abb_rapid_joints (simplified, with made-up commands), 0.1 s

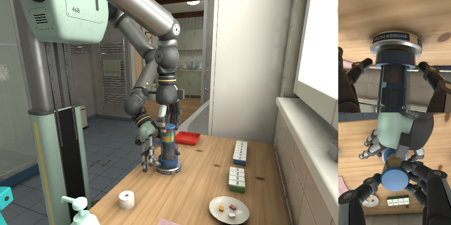R joints 84 18 -113 86 -64 -4 68, 517 -87 159, 0 0 -100, -1 100 0, 45, tips 0 -31 144, 23 20 146, 0 31 147, -23 22 146. L joints 42 11 -106 78 15 -56 -11, 513 -86 44, 68 -21 -70, 30 95 1, 85, tips 0 54 145, 23 -92 137, 0 -49 147, -23 -94 137. Torso joints 901. Base. Camera 773 -702 385, -36 90 -25, 93 38 0
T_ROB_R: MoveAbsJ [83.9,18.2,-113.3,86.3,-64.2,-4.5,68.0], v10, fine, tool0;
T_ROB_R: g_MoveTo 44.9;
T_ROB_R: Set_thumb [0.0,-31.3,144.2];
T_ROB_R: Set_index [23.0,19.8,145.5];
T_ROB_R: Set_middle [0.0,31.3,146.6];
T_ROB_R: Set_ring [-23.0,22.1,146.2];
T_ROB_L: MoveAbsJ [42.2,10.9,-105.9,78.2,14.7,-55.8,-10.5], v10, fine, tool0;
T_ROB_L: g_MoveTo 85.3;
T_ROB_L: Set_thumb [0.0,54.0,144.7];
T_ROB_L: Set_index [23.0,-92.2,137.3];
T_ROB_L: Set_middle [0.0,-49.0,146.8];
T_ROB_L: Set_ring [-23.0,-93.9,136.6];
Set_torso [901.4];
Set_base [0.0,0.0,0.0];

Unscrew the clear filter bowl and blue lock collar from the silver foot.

T_ROB_R: MoveAbsJ [83.2,17.8,-113.7,85.4,-63.9,-4.5,67.6], v40, fine, tool0;
T_ROB_R: g_MoveTo 29.9;
T_ROB_R: Set_thumb [0.0,-0.4,132.7];
T_ROB_R: Set_index [23.0,5.2,140.8];
T_ROB_R: Set_middle [0.0,9.4,141.6];
T_ROB_R: Set_ring [-23.0,4.9,140.9];
T_ROB_L: MoveAbsJ [49.1,18.0,-109.0,81.0,3.9,-33.3,-15.8], v300, fine, tool0;
T_ROB_L: g_MoveTo 83.6;
T_ROB_L: Set_thumb [0.0,51.5,144.7];
T_ROB_L: Set_index [23.0,-101.4,130.2];
T_ROB_L: Set_middle [0.0,-49.8,146.7];
T_ROB_L: Set_ring [-23.0,-101.9,129.6];
Set_base [-0.1,0.0,0.0];
